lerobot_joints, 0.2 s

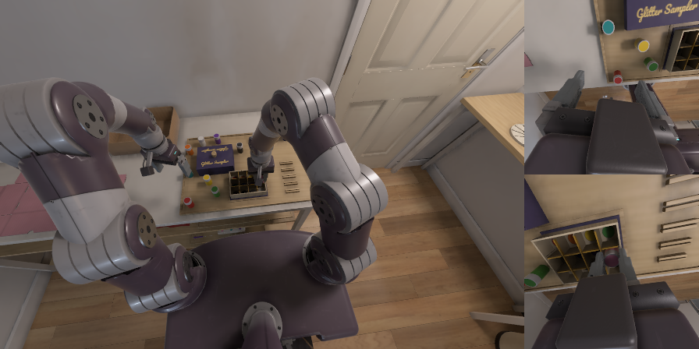R joints -22 24 29 102 -1 22 23, 402 -55 64, 4 1 -100, -2 -100 -1, 27. L joints 10 14 15 110 0 41 -27, 407 250 179, 1 1 -100, -30 -95 -1, 94. Torso joints 705. Base. Camera 10 -8 745, 51 -7 -86, -13 -99 0
{"right_j1.pos": -21.6, "right_j2.pos": 24.3, "right_j3.pos": 28.8, "right_j4.pos": 102.5, "right_j5.pos": -0.7, "right_j6.pos": 22.0, "right_j7.pos": 23.5, "right_grip.pos": 29, "left_j1.pos": 9.7, "left_j2.pos": 13.8, "left_j3.pos": 15.2, "left_j4.pos": 109.9, "left_j5.pos": -0.4, "left_j6.pos": 40.6, "left_j7.pos": -27.0, "left_grip.pos": 100, "t1.pos": 705.1, "forward.pos": 0.0, "left.pos": 0.0, "turn_left.pos": 0.0}

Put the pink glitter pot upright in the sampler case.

{"right_j1.pos": -21.5, "right_j2.pos": 24.3, "right_j3.pos": 28.7, "right_j4.pos": 102.4, "right_j5.pos": -0.7, "right_j6.pos": 22.4, "right_j7.pos": 23.4, "right_grip.pos": 47, "left_j1.pos": 9.3, "left_j2.pos": 17.2, "left_j3.pos": 14.7, "left_j4.pos": 106.1, "left_j5.pos": -0.4, "left_j6.pos": 41.7, "left_j7.pos": -22.6, "left_grip.pos": 57, "t1.pos": 705.2, "forward.pos": 0.0, "left.pos": 0.0, "turn_left.pos": 0.0}
